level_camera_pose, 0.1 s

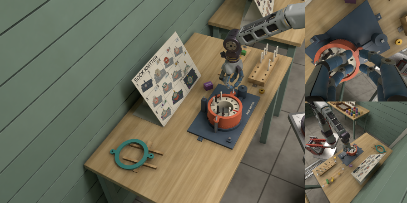R 257 1160 1188, 2 100 0, 90 -1 44, 13, tips 19 -15 146, 18 15 146, -18 14 146, -18 -14 146. Camera 1335, -7 72 69, 99 10 0
R564790547502600500590499544013t500500500i500500500m500500500r500500500

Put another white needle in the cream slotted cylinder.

R576791558502600500566499575013
